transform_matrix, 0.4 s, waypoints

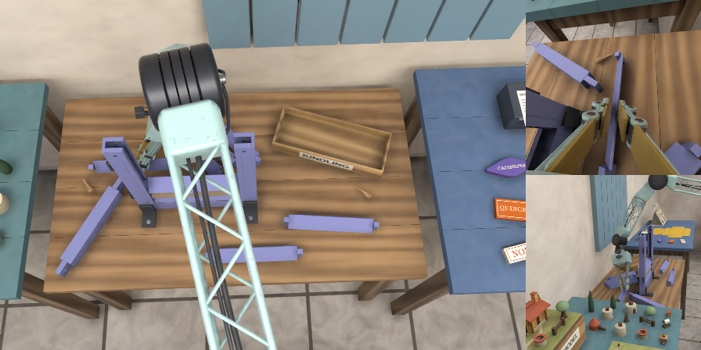R 873 204 47, -13 53 -84, 95 -18 -26, 20. Camera 215 -14 1428, 36 -8 -93, -22 -98 0
matrix: 0.288 0.949 -0.131 0.873 0.827 -0.177 0.533 0.204 0.482 -0.261 -0.836 0.047; gripper: 0.020

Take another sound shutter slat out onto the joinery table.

matrix: 0.287 0.949 -0.132 0.882 0.827 -0.176 0.533 0.202 0.483 -0.263 -0.836 0.047; gripper: 0.036
